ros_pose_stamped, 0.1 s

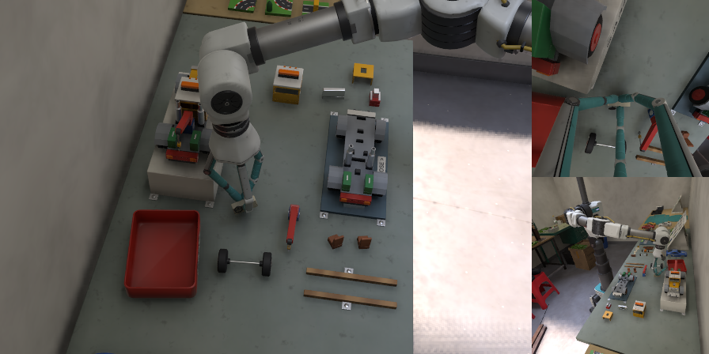R 657 -100 36, -10 -5 -99, -98 -16 11, 8, tips 0 -11 197, 5 -2 198, -14 8 200. Camera 372 553 1016, 22 -58 -79, -92 -39 3
pose: {position: {x: 0.6571, y: -0.0997, z: 0.0358}, orientation: {x: 0.763, y: -0.644, z: -0.021, w: 0.051}}
gripper: {position: 0.0079}
thumb: {thumb_x: 0.0000, thumb_y: -0.0106, thumb_z: 0.1973}
index: {index_x: 0.0046, index_y: -0.0017, index_z: 0.1978}
middle: {middle_x: -0.0136, middle_y: 0.0075, middle_z: 0.1997}

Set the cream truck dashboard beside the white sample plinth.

pose: {position: {x: 0.6580, y: -0.0995, z: 0.0180}, orientation: {x: 0.767, y: -0.639, z: -0.021, w: 0.050}}
gripper: {position: 0.0000}
thumb: {thumb_x: 0.0000, thumb_y: -0.0089, thumb_z: 0.1970}
index: {index_x: 0.0001, index_y: -0.0012, index_z: 0.1963}
middle: {middle_x: -0.0081, middle_y: 0.0041, middle_z: 0.1977}
